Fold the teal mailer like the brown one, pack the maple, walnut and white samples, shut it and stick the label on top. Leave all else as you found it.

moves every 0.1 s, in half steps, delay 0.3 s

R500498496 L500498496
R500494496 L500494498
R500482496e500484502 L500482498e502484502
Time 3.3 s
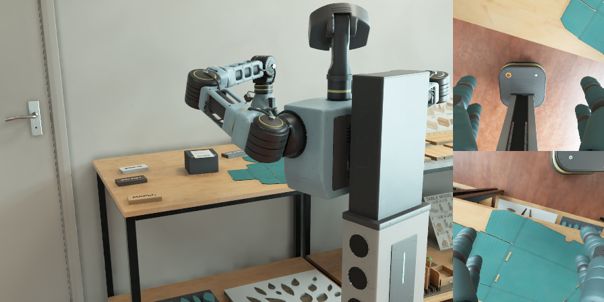C513 R599607701500600500420500440112t519434631i519566631m481566631r481434631e664550662 L525584659500600500580500560112t519566631i519434631m481434631r481566631e479540598

R500464498e500466502 L500464498e500466502
R500446498e500450502 L498446496e500448500
R500434496e500446502 L498434496e502442500
R500432496e500446500 L498434496e504440500
R500438496e500448500 L500440496e504444500
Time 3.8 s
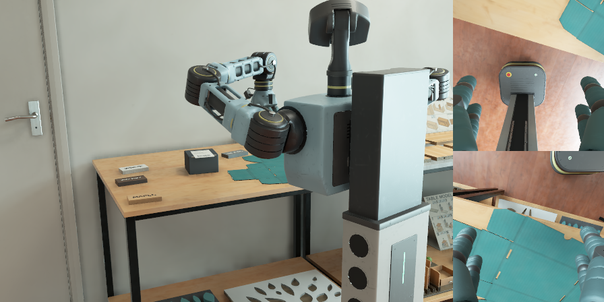C513 R599603701500600500420500440112t519434631i519566631m481566631r481434631e664548662 L526580659500600500580500560112t519566631i519434631m481434631r481566631e480537598

R500446498e500452502 L500448496e502450502
R500450498e500452502 L500448498e502450502
R500456498e500452502 L500454498e500452502
R500468496e500458500 L500468498e498462502
Re502478500
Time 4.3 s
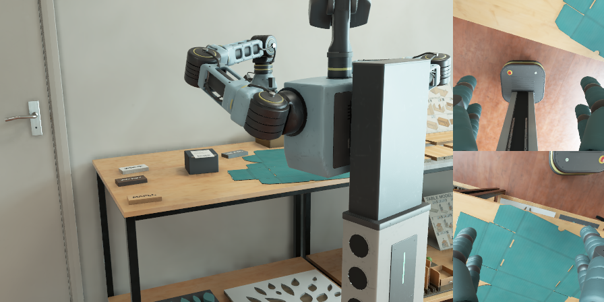C513 R598590701500600500420500440112t519434631i519566631m481566631r481434631e664536662 L526567659500600500580500560112t519566631i519434631m481434631r481566631e480525598

hold
hold
hold
B501497496
B504488486
B509475471
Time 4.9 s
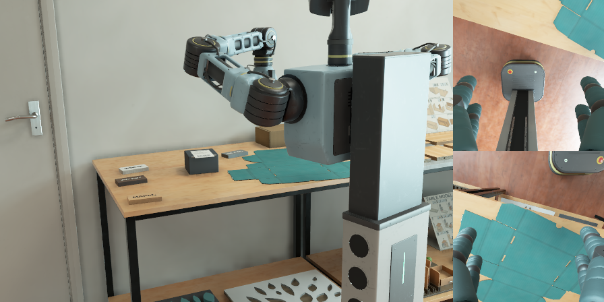C513 R598585701500600500420500440112t519434631i519566631m481566631r481434631e664528662 L526562659500600500580500560112t519566631i519434631m481434631r481566631e480518598

R508502504 L506500504 B513462458
B515454449
B516450444
B516450443
B514453447
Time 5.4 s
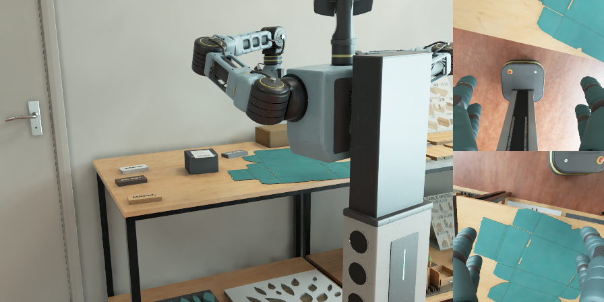C513 R618585709500600500415500448112t519434631i519566631m481566631r481434631e684529664 L541562674500600500585500552112t519566631i519434631m481434631r481566631e493518623

B512461455
B509472468
B505485483
hold
hold
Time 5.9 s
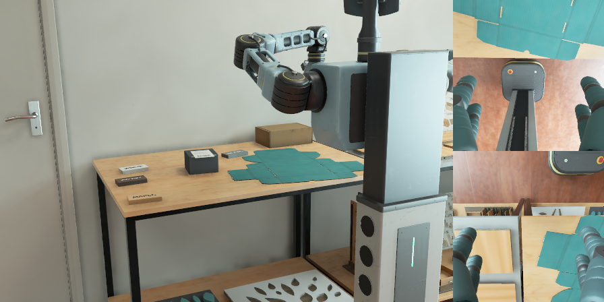C513 R659585719500600500407500464112t519434631i519566631m481566631r481434631e711528662 L577562698499600500593501536112t519566631i519434631m481434631r481566631e515518652

hold
hold
hold
hold
hold
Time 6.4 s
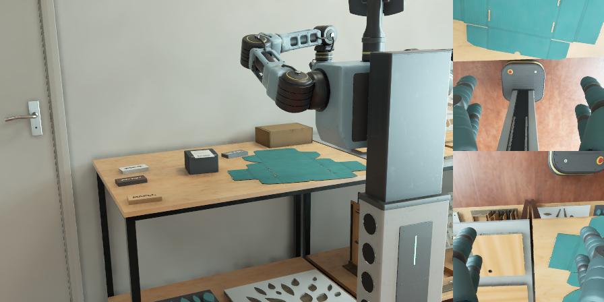C513 R664585718500600500406500467112t519434631i519566631m481566631r481434631e716528662 L581562700500600500594500533112t519566631i519434631m481434631r481566631e520518657

hold
hold
R500502500500500502500
R500508506500500508500e504522502
R493518516499500516500e503546510
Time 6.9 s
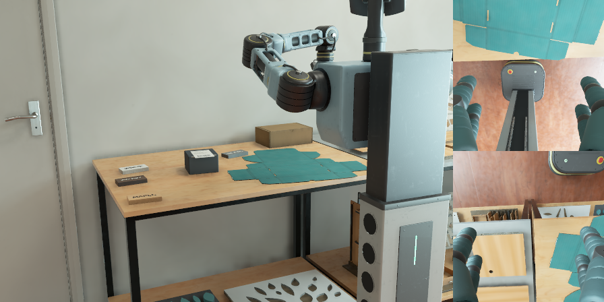C513 R665585719500600500406500467112t519434631i519566631m481566631r481434631e716528662 L583562701500600500594500533112t519566631i519434631m481434631r481566631e520518657

R483530525497496524500e503572518
R464544534496492530500e494594532
R438556543496484534500e481608547
R403560547496474534500e458610568
R367556549498462530500e433600589
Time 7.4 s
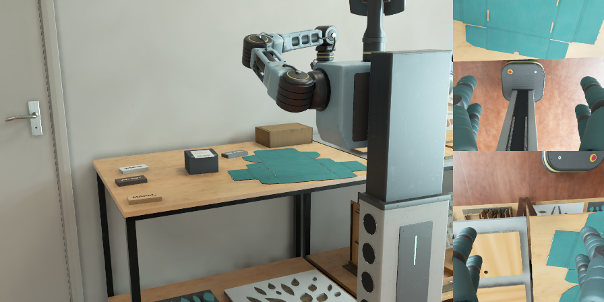C513 R664588722492600499406492466112t519434631i519566631m481566631r481434631e716535663 L583562701500600500594500533112t519566631i519434631m481434631r481566631e520518658

R333546547503450522500e406578607
R312530542507442512500e384548616
R306512536516436503500e368518615
R314494528522434493500e360486605
R335480523529436484500e363460589
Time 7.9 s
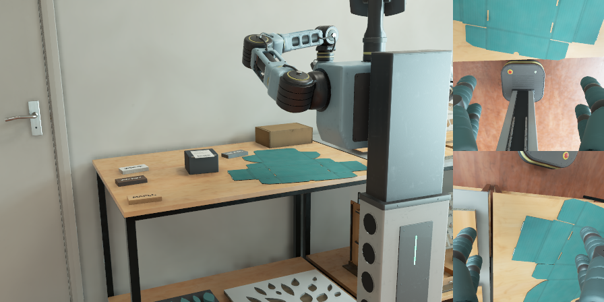C513 R643600732470595491420470449112t519434631i519566631m481566631r481434631e707557678 L583562701500600500594500533112t519566631i519434631m481434631r481566631e520518657

R363470519531444478500e372446569
R393466518531454478500e389442550 L500500496
R423468516527464479500e414446532
R449474511521476485500e441454519
R474484507515486491500
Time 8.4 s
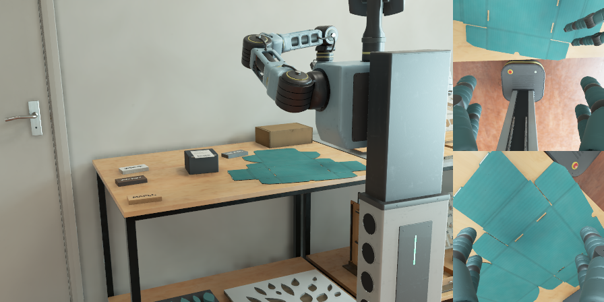C513 R605600739481598491451483415112t519434631i519566631m481566631r481434631e678554699 L583562701500600500594500533112t519566631i519434631m481434631r481566631e520518657

hold
hold
hold
hold
hold
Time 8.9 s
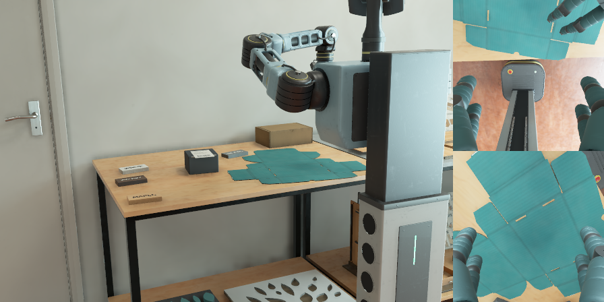C513 R595596742492600503466500406112t519434631i519566631m481566631r481434631e666546704 L583562701500600500594500533112t519566631i519434631m481434631r481566631e521518658

hold
R498498496
R498496494
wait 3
R494502498500506500500t500507500i500493500m500493500r500507500 L494508498500492500500t500493500i500507500m500507500r500493500
R490506497500512500500t500512500i500488500m500488500r500512500 L488518499500484498500t500488500i500512500m500512500r500488500
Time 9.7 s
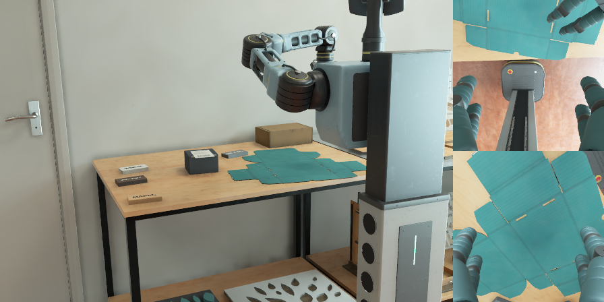C513 R595595742492600503466500406112t519434631i519566631m481566631r481434631e667546704 L583562701500600500594500533112t519566631i519434631m481434631r481566631e521518658

R482512497500518500500t500511500i500489500m500489500r500511500 L478532501502472496500t500488500i500512500m500512500r500488500
R476516499500524500500t500511500i500489500m500489500r500511500 L470544500502464494500t500489500i500511500m500511500r500489500
R472518499500528500500t500511500i500489500m500489500r500511500 L466550500504458494500t500489500i500511500m500511500r500489500
R470518498500528498500t500511500i500489500m500489500r500511500 L464552502504456494500t500489500i500511500m500511500r500489500
R472520499500528498500t500511500i500490500m500490500r500510500 L466552502504456494500t500489500i500511500m500511500r500489500
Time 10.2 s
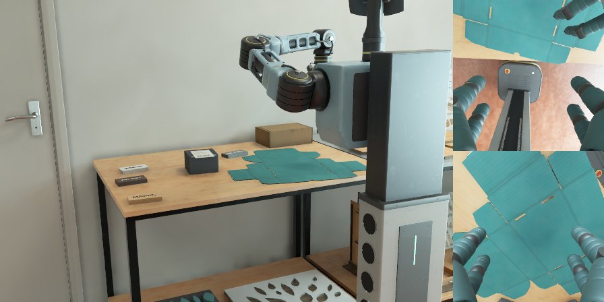C513 R593597742492600503460500408092t519446631i519555632m481555632r481445632e665546704 L581566702501600500590499543092t519554631i519446631m481446631r481555631e519519657

R474520499500528500500t500511500i500490500m500490500r500510500 L466552502504456494500t500489500i500511500m500511500r500489500
R476522499500530500500t500511500i500489500m500489500r500511500 L466552502504456496500t500489500i500511500m500511500r500489500
R476522499502530500500t500512500i500489500m500489500r500511500 L466552502504454496500t500488500i500511500m500511500r500489500
R476522499502530500500t500512499i500489499m500489499r500511499 L468554500506454496500t500488500i500512500m500512500r500488500
R476522499500528500500t500506499i500488499m500488499r500512499 L468552502506456496500t500487500i500512500m500512500r500488500
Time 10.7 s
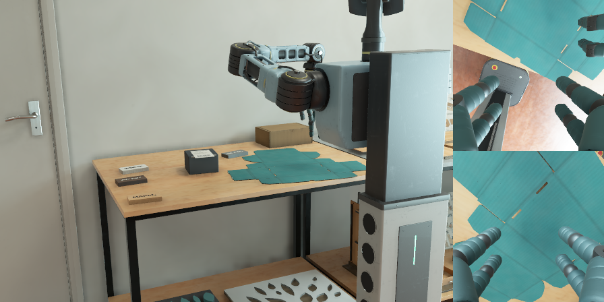C513 R587601742494600504441500419060t519463632i519540632m481540632r481460632e659548704 L573577703505600504571493570059t519536631i519461632m481461632r481539631e510523655

R476524497500528500500t500504500i500494500m500494500r500506500 L468552502506456496500t500494500i500513500m500513500r500487500
R478524497500528500500i500495500m500495500r500505500 L466552502506456496500t500495499i500506499m500506499r500494499
R478526497500530500500t500505499i500494499m500494499r500506499 L466552502506456498500t500498499i500503499m500503499r500497499
R480526499500530500500t500501500i500499500m500499500r500501500 L468552502506456498500t500494499i500506498m500506498r500494498
R482528499500528500500i500499500m500499500r500501500 L468552502508456498500t500499500i500503500m500503500r500497500
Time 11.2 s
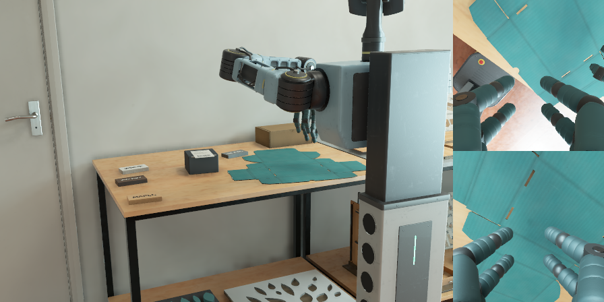C513 R582607742495600506425500434033t519476631i519525631m481525631r481475631e654551704 L566589704505599510544489589026t519520631i519478632m481478632r481522632e503527652

R484528497500528500500 L468552502508454498500t500497499i500506498m500506498r500494498
R484528497502528500500 L468552502508454500500t500502501i500500501m500500501r500500501e488514493
R484528497502530500500 L470552502506456500500e494512498
R486528497500530500500 L468554502506456500500
R488530497500530500500 L472552501508458500500
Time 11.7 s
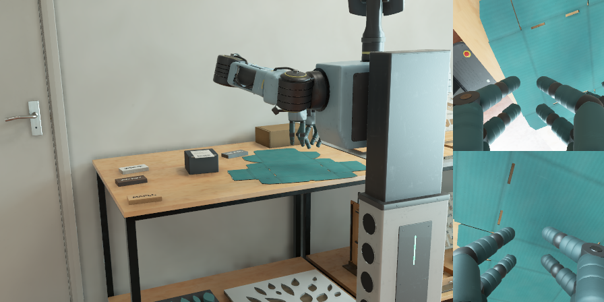C513 R578613742497600506412500452029t519477631i519523631m481523631r481477631e648553704 L559601705502599517512483598016t519516630i519484630m481484630r481516630e499531650

R488530497500528500500 L489546487512470503500
R488530497500528500500 L509538474518484505500
R490530497500524500500 L524534463528494505500
R492530498500518500500 L530530460536500508500
R492530498 L530532458542502508500
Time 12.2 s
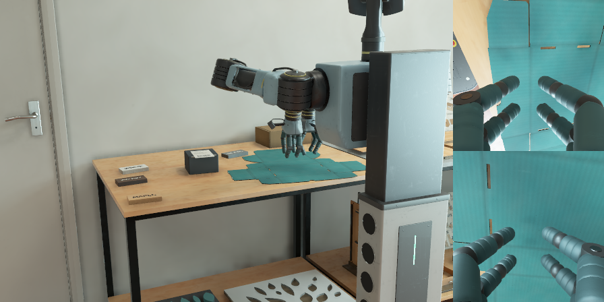C513 R575619743498600507404500472029t519477631i519523631m481523631r481477631e643556703 L554612705496597522484477596020t519518631i519482631m481482631r481518631e497534649

R492532496e484508493 L530534460544502508500
R494532496502502502500 L530538464546500506500
R494532498e494506496 L528542467546500506500e531548526
R496526498e488514493 L523546473546500506500
R498520498500500500500e486510493 L521548479544500506500
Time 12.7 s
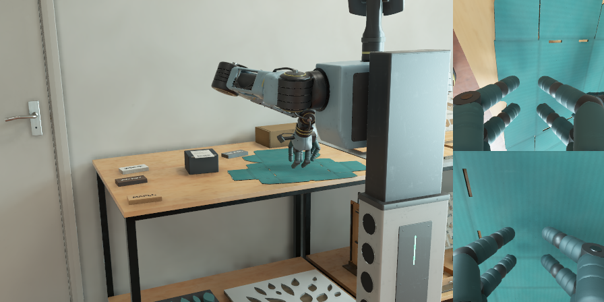C513 R572627742499600506402500482029t519477631i519523631m481523631r481477631e639559701 L559619698490587548485451586020t519518631i519482631m481482631r481518631e498538650

L517542485532500504500
L513534491
R500500498 L506520494
hold
L500502498
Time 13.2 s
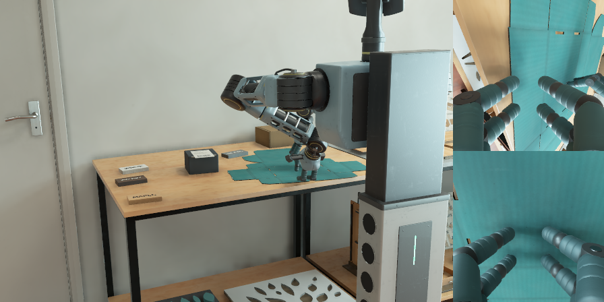C513 R572631742499600507402500482029t519477631i519523631m481523631r481477631e637561700 L564629693487568572487427567020t519518631i519482631m481482631r481518631e507551656

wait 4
R502498498
hold
hold
R502506498
R500516500
R500524500
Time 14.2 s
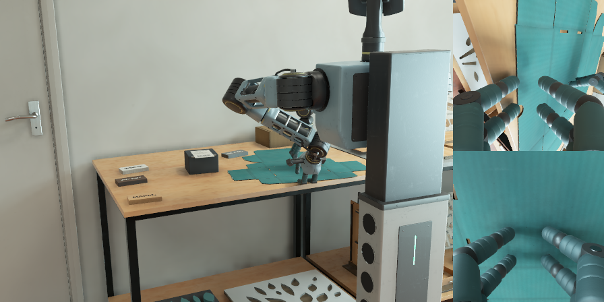C513 R572631742499600507402500482029t519477631i519523631m481523631r481477631e637561700 L564630693487568572487427567020t519518631i519482631m481482631r481518631e507552656

R500522500
R500524498i500501500 L500500498
hold
R502524498t500500501i500501501 L500500502
hold
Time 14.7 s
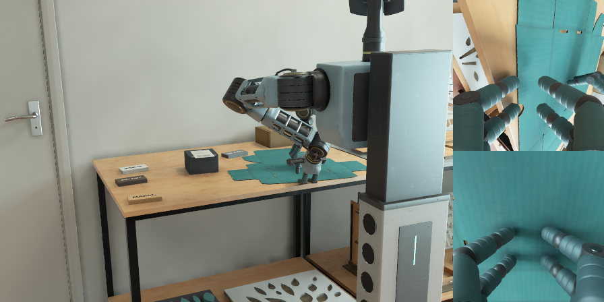C513 R571633742499600507402500482029t519477631i519522630m481523631r481477631e636562700 L564630693487568572488427567020t519518631i519482631m481482631r481518631e507552656

R502524498t500501500i500498500m500496499r500504499
Rt500504499i500493499m500491498r500509498
Rt500505499i500492498m500491497r500509497
Ri500491499m500493498r500507498
Ri500493499m500497499r500503499 L500500502
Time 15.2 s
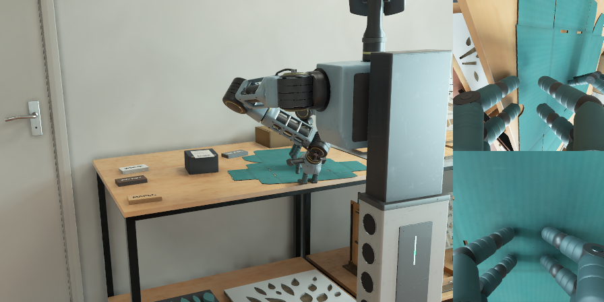C513 R571633743499600506402500482029t519477630i519522630m481521631r481479631e635562699 L564630693487568572488427567020t519518631i519482631m481482631r481518631e507552656

R500524498m500499500r500501500 L497504510
Rt500504501i500498501m500502501r500498501 L495508518
Rt500503501i500499501m500504501r500496501 L495508520
Rt500502501i500500501m500504501r500496501 L495506520
R500526498t500501501i500501501m500504501r500496501 L495506516
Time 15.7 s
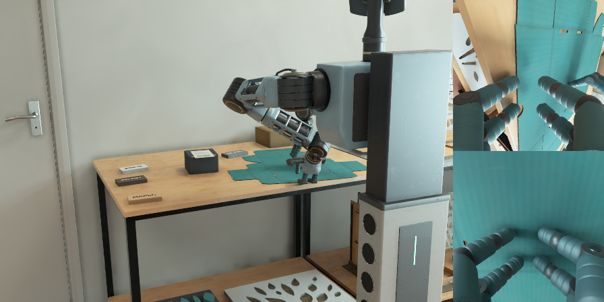C513 R572633743499600506402501482025t519477629i519518629m481514628r481486628e635562699 L564631694487568572488427567020t519518631i519482631m481482631r481518631e507552656

Ri500502501m500504501r500496501 L495508518i500499500m500499500
Rm500502501r500498501 L495508518
R500526500t500502501i500500501
Rt501503501i500499501m500498500r500502500 L495506518i500499501
R500528500 Lm500499501
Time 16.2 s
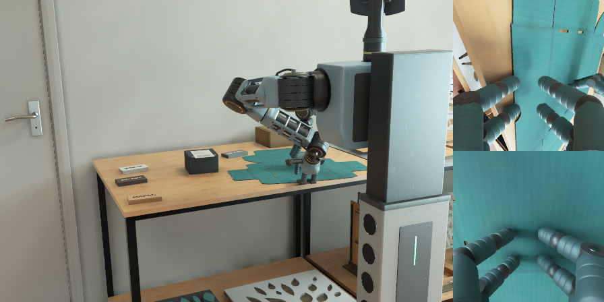C513 R572633742500600507402501482025t518477630i519518629m481519630r481481630e634562699 L563631695487569572488427567019t519518631i519483630m481482631r481518631e507552655

Ri500500501
Rt501502501i500501501m500501500r500499500
Rt501501501i500502501m500503500r500497500 L495502518i500499502m500499502
L493492520
Rt501500501i500503501 L493486520
L493482520m500502501
Rt500501501i500501501m500499500r500501500 L495480518i500505500
Rt500502501i500499501m500497500r500503500 L495474518i500507499m500508499
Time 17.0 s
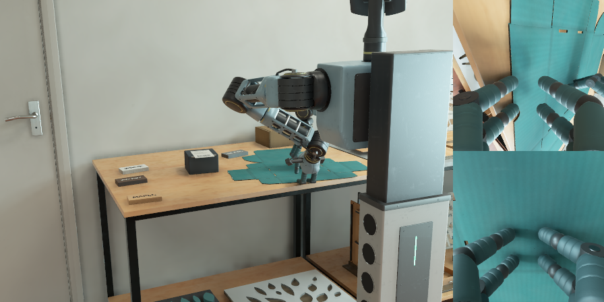C513 R572633742500600507402501482025t518478630i519519629m481520630r481480630e634562699 L563631696487569571488428568022t519518631i519480632m481480632r481518631e506551655

Rt500503500i500498500m500496499r500504499 L495468522i500510498m500511498
L495464526i500512497m500513497
Rt501502501i500499501m500499500r500501500 L494462534i500513496m500514496e496468500
Ri500500501m500501500r500499500 L494460540i500510497m500517495
L491460548i500500499m500522494
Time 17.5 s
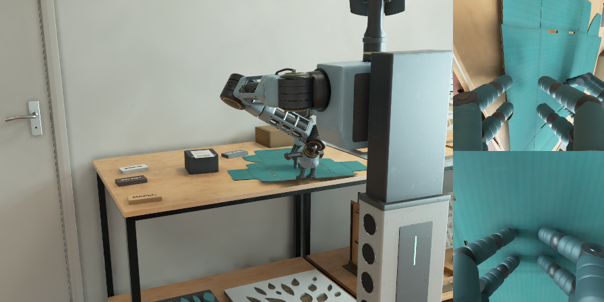C513 R572633742500600506402501482024t518478630i519519629m481518630r481482630e634562699 L563626697487569571488428568028t519518631i519474634m481474634r481518631e505548655

Rt501501501i500501501m500502500r500498500 L491462554m500526493
Ri500502502m500502501r500498501 L494470540i500497501m500528493
R500530500t501500501m500503501r500497501 L502480506m500525493
L512512457m500503500
Rm500501500r500499500 L516560423i500499500m500491503e519544513
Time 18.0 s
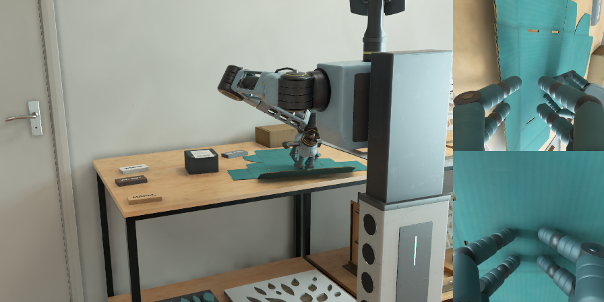C513 R572633742500600507402501482023t518478629i519518629m481518630r481482630e634562699 L561616703488569571488428568018t519518631i519484631m481480631r481518631e503540654

R502526498m500499500r500501500 L514582427m500488504
Rt500501501i500501501 L510562454
Rm500498499r500502499 L505530480
Lm500498501
hold
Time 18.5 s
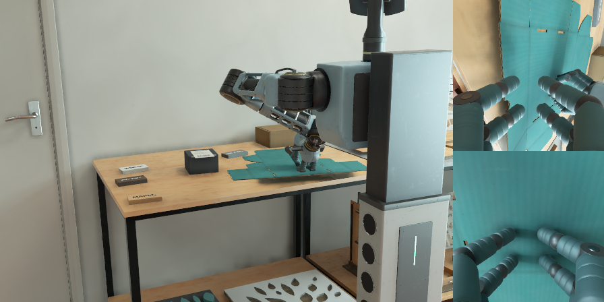C513 R572633743500600506402501482023t518478629i519518629m481520631r481480631e634562699 L563622695487568572488427567020t519518631i519482631m481487630r481518631e505546655

hold
hold
R500526498
Ri500500501 L498502502
L498502504
Rt500502501
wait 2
